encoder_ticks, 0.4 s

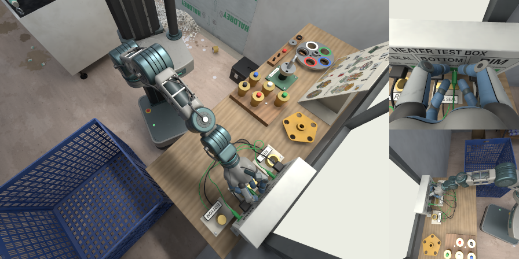R joints 42 -60 50 67 -4 14 132, 837 118 152, 70 29 -65, -15 -83 -53, 34, tips 0 -26 157, 25 0 157, 0 26 157, -26 0 157. Torso joints 567. Base. Camera 798 -79 834, -36 14 -92, 41 91 -2
2527,1368,2617,2807,2007,2209,3554,34,0,-26,157,25,0,157,0,26,157,-26,0,157,567,0,0,2048

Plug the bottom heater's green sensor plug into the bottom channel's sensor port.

2559,1331,2617,2839,2011,2133,3553,38,0,-28,157,32,0,159,0,28,157,-28,0,157,567,0,0,2048
